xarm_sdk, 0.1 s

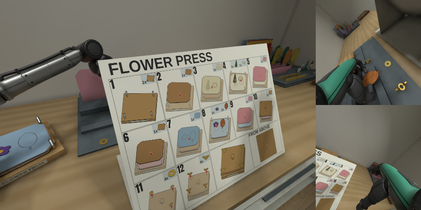R 450 -342 337, 43 0 -91, 91 0 43, 96, tips 15 -12 123, 21 106 124, 4 106 125, -13 107 122, -28 104 102. L 673 74 50, 1 0 -100, -44 90 -1, 21, tips 17 -21 107, 17 -70 108, 6 -44 67, -10 -41 60, -21 -41 54. Base. Head -1 13. Camera 237 -2 321, 86 -1 -52, -1 -100 0
right.set_servo_cartesian([449.9, -341.9, 337.0, 154.8, 0.0, 89.8])
right.set_gripper_position(850)
right.move_thumb(15.0, -12.1, 123.1)
right.move_index(21.1, 105.6, 124.2)
right.move_middle(4.0, 106.3, 125.3)
right.move_ring(-12.5, 106.7, 121.6)
right.move_little(-28.1, 104.4, 102.2)
left.set_servo_cartesian([673.0, 74.5, 50.1, -179.5, 0.4, -153.8])
left.set_gripper_position(184)
left.move_thumb(16.6, -21.2, 106.8)
left.move_index(16.8, -70.1, 107.7)
left.move_middle(6.1, -43.8, 67.1)
left.move_ring(-9.8, -41.3, 59.9)
left.move_little(-21.0, -40.5, 54.4)
base.move(0.0, 0.0, 0.0)
head.move(-0.8, 12.9)

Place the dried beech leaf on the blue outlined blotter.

right.set_servo_cartesian([449.4, -341.0, 337.5, 154.8, 0.1, 89.7])
left.set_servo_cartesian([648.5, 124.8, 55.0, -179.1, 0.2, -150.3])
left.set_gripper_position(161)
left.move_thumb(16.5, -21.9, 105.3)
left.move_index(17.8, -66.8, 106.7)
left.move_middle(6.1, -43.8, 67.7)
left.move_ring(-9.9, -41.2, 59.2)
left.move_little(-20.6, -40.5, 54.6)
